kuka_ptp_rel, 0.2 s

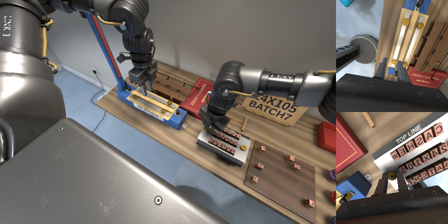R joints 96 -9 -110 86 -70 7 24, 473 45 78, 1 0 -100, -33 -94 0, 24. L joints 123 49 -121 126 -74 14 73, 431 330 208, 0 0 -100, 100 -1 0, 27. Torso joints 757. Base. Camera 114 38 616, 52 31 -80, 51 -86 0

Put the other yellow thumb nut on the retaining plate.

R: PTP_REL {A1 -0.35, A2 0.28, A3 0.04, A4 0.06, A5 0.22, A6 -0.29, A7 25.73}
R: GRIP(0.0)
L: PTP_REL {A1 -0.28, A2 0.02, A3 -0.10, A4 0.00, A5 0.16, A6 -0.33, A7 -0.01}
SET_torso({t1 2.1})
